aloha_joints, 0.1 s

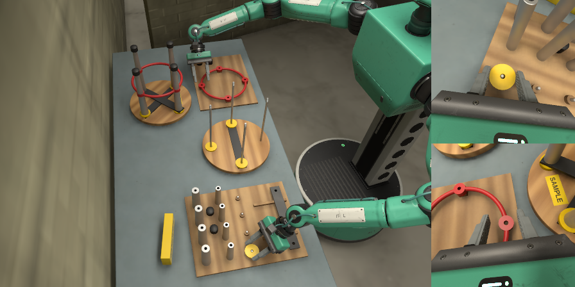R joints 73 53 -84 53 -47 76 -94, 698 -430 57, 8 70 -71, 99 -12 -1, 49. L joints 92 50 -123 85 40 -31 -102, 764 393 22, 70 4 -71, 5 -100 0, 46. Torso joints 557. Base. Camera 1021 787 1172, -19 -59 -79, -95 30 0
[1.599, 0.873, -2.148, 1.490, 0.695, -0.549, -1.787, 0.42, 1.267, 0.919, -1.475, 0.921, -0.822, 1.327, -1.648, 0.45, 0.557, 0.000, 0.000, 0.000]

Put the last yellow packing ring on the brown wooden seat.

[1.628, 0.880, -2.155, 1.506, 0.725, -0.559, -1.810, 0.33, 1.267, 0.919, -1.475, 0.922, -0.822, 1.326, -1.648, 0.45, 0.557, 0.000, 0.000, 0.000]
